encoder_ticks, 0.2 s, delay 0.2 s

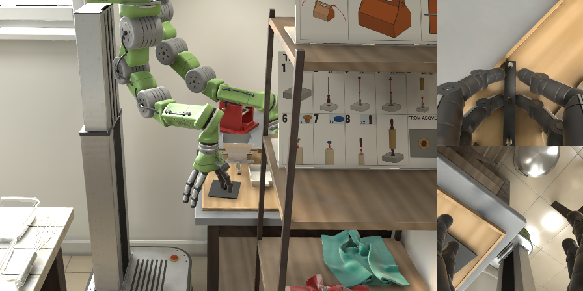R joints 52 -29 78 54 134 129 -138, 315 -494 87, 0 0 -100, -76 -65 0, 126, tips 18 -74 147, 18 74 147, -18 74 147, -18 -74 147. L joints -33 29 17 44 27 -69 92, 618 -191 43, 36 -39 -85, -73 -68 0, 13, tips 18 15 144, 18 -14 145, -18 -13 146, -18 13 146. Torso joints 810. Base. Camera 337 -1911 869, 0 92 -40, 100 0 2
2637,1716,2937,2662,3572,3512,474,126,18,-74,147,18,74,147,-18,74,147,-18,-74,147,1672,2374,2238,2552,2360,1269,3098,13,18,15,144,18,-14,145,-18,-13,146,-18,13,146,810,0,0,2048

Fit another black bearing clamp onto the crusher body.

2637,1716,2937,2662,3572,3512,474,126,18,-74,147,18,74,147,-18,74,147,-18,-74,147,1672,2373,2238,2552,2360,1268,3098,0,18,0,137,18,6,134,-18,13,131,-18,-13,132,810,0,0,2048
